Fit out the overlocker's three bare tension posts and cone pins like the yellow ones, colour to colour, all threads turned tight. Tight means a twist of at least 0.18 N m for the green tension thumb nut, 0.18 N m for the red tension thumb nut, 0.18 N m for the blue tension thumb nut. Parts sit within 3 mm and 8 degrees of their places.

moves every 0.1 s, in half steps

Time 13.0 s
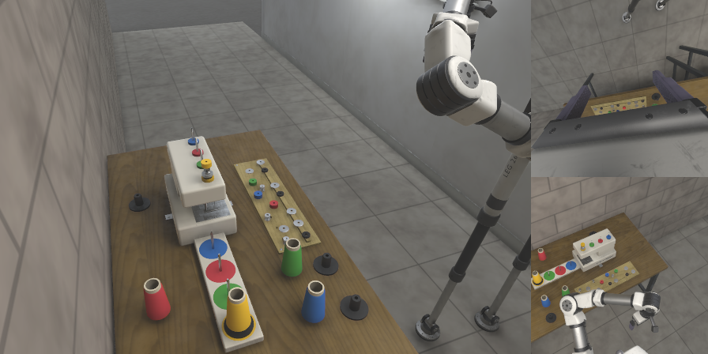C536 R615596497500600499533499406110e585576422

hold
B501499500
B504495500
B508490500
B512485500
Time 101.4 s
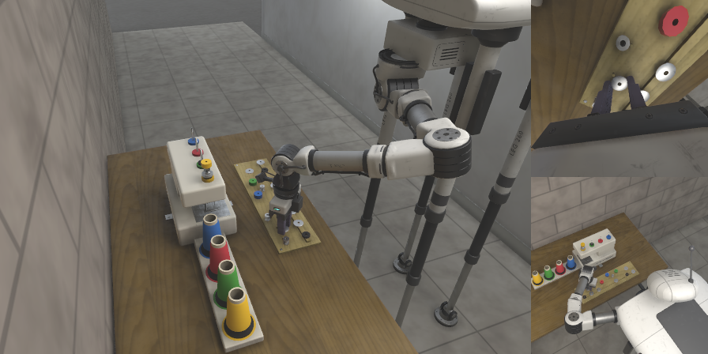C536 R513695451500600500544500590027e594612420

R496478501
R490450502500504500500
R467428509500514500500
R445418518500522500500
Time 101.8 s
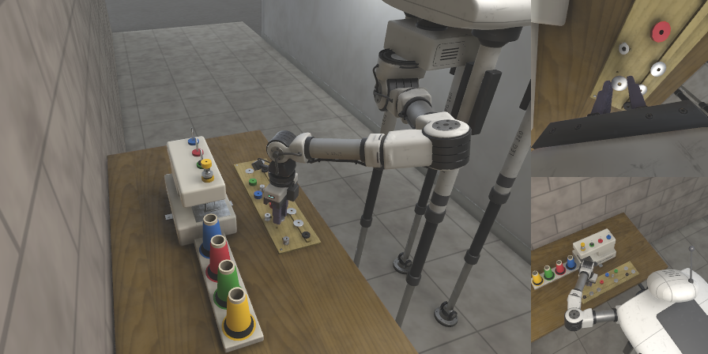C536 R508684452500600500550500587027e592607421

R431416521500528500500
R427416522500530500500e437474509
R427416522500530500500
R427416522500528500500
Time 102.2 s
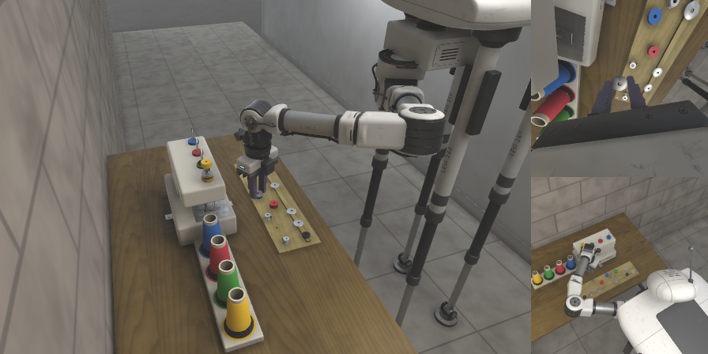C536 R492666457500600500568499574027e577601423

R427416522500528500500
R427418522498530502500
R425420522498532502500
R425420522500530500500
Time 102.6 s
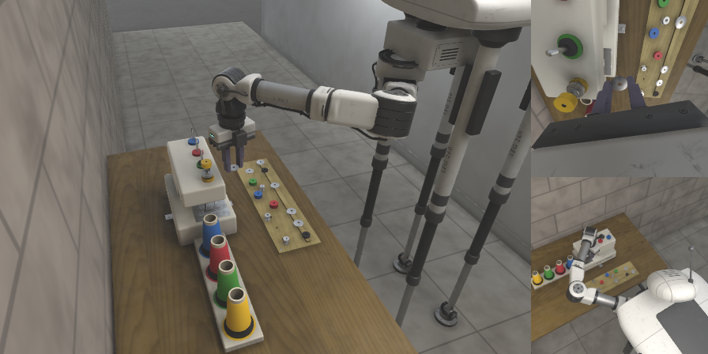C536 R476648462500600500583500557027e562594429

R430428519500528500500
R440440517500524500500
R454460514500518500500
R462478512498514500500
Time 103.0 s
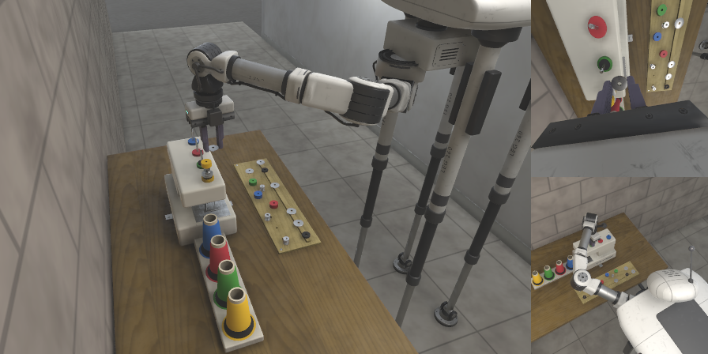C536 R464636465501600501591499542027e550590436

R459492511498516502500
R457500511500518502500
R469510509500512500500
R484516503500506500500
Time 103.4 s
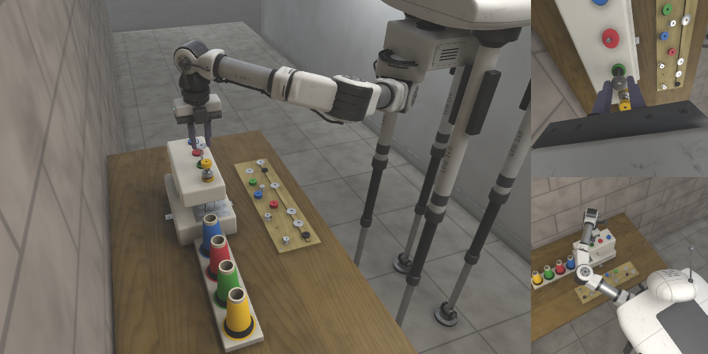C536 R457637467500600500594500533027e542591440

R496512501
hold
hold
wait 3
R500502500
